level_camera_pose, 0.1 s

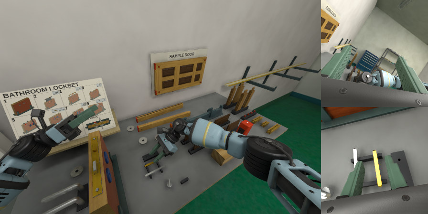R -34 538 337, -66 67 -35, -47 -1 88, 36. L -245 244 330, 79 -35 50, 38 -36 -86, 78. Base. Head 2 35. Camera 1429, 0 57 82, 100 0 0
R492635334434567465453499588036 L439561333579465550538464414078 B500500500 E500500

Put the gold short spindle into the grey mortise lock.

R494636336438571467453500588036 L442559338579464550537462415078
